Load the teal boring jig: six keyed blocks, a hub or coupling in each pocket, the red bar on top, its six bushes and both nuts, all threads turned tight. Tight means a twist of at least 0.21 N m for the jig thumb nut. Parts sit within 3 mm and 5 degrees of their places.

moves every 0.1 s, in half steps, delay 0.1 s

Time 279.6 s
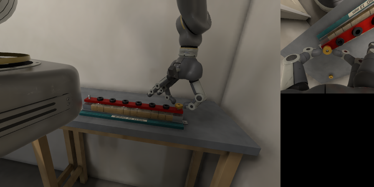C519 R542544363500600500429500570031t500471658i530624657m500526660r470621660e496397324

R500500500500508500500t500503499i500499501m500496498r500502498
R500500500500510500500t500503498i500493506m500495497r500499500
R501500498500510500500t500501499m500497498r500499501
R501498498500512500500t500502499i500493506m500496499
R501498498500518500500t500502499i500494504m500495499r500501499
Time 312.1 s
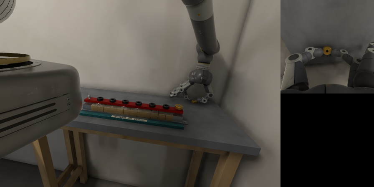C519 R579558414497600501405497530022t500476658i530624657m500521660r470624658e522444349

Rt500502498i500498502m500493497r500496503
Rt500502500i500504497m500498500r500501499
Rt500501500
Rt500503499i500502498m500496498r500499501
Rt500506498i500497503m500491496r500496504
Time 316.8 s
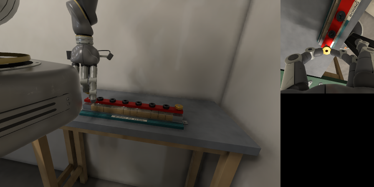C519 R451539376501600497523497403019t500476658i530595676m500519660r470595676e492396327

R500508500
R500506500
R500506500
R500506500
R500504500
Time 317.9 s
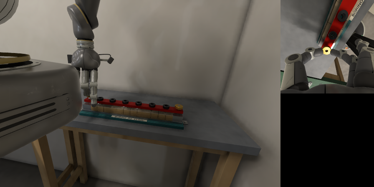C519 R451543376499600498523499403019t500476658i530595676m500519660r470595676e494398329

R498502499500544500500
R498502499500584500500
R498502499500602500500
R497502501500606500500
R497502501500604500500
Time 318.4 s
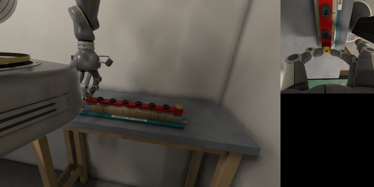C519 R451543376498600499460499408020t500476658i530595676m500519660r470595676e486394329

R499502502500604500500
R499502502498604499500
R499502502498604499500
R499502502500604500500
R499502502500604500500
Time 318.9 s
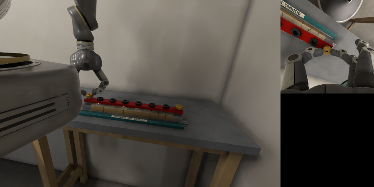C519 R451543376498600501401499485020t500476658i530595676m500519660r470595676e475390329

R501502503500604500500
R501502503500604500500
R501502503500604500500
R501502503500604500500
R501502503500604500500
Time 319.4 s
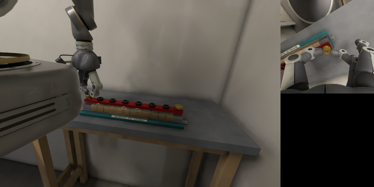C519 R451543377500600502435499576020t500476658i530595676m500519660r470595676e465388329

R502502501500604500500
R504502502500604500500
R504502502500604500500
R502502501500604500500
R503502499500604500500
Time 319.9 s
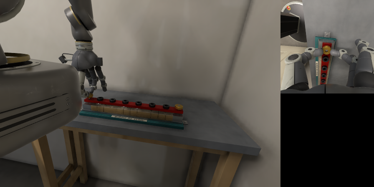C519 R451543377501600501529499596020t500476658i530595676m500519660r470595676e457387330

R503502499500604500500
R503502499500598500500
R503502499500560500500
hold
R500502500501502498500
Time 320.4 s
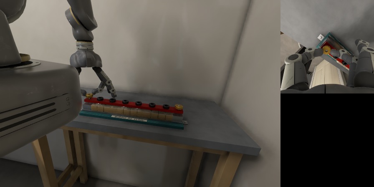C519 R451543377501600500588499548020t500476658i530595676m500519660r470595676e453387330

hold
R500502500500498500500
hold
hold
R500502500501494503500t500506497m500491496
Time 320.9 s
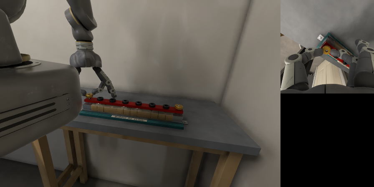C519 R451543377502600500588498547020t500476658i530595676m500519660r470595676e453387330

R499500497500490504500t500502499m500497499
R499500497499488502500t500499500m500501500
R499502497500482500500t500497500m500502500
R498502499500450500500t500496500m500504500
R500500500500414500500t500495500m500504500
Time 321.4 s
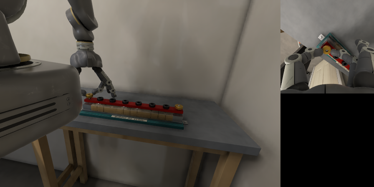C519 R451543377500600500580500560023t500475658i530595676m500521660r470595676e455387330

R500500500500400500500t500497500i500514492m500506500r500515492
R500500500500398500500i500520489m500504500r500517491
R500500500500398500500i500520488m500502500r500520487e534504500
R500500500500398500500i500515489r500515489
R503500499498400499500i500510492r500512491
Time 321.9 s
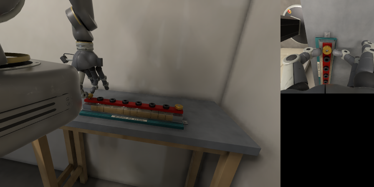C519 R451543377500600501496499600032t500471658i530616665m500526660r470614665e463388330

R500500500498400499500t500501500i500507494r500508494
R500500500499398502500
R500500500500398500500r500501499
R500500500500398500500
R500500500500398500500
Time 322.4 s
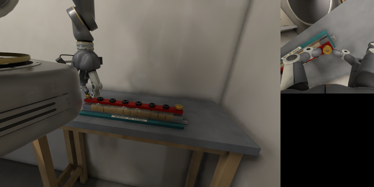C519 R451543377500600500414500551031t500472658i530624657m500526660r470623658e470389330

R502500501500400500500r500502498
R501500498500400500500
R500500500500398500500
R500500500500398500500
R500500500500400500500r500503497
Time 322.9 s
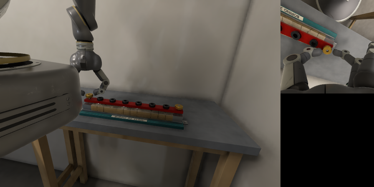C519 R451543377500600500410500456031t500472658i530624657m500526660r470623659e479392330

R500500500500400500500
R500500500500398500500
R500500500500398500500
R500500500500400500500
R500500500500406500500
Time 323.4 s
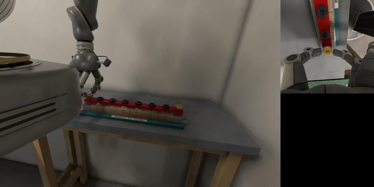C519 R451543377500600500488500401031t500472658i530624657m500526660r470622659e489396330

R500500500500442500500
hold
hold
hold
R500500500500506500500t500504500m500495500r500502498
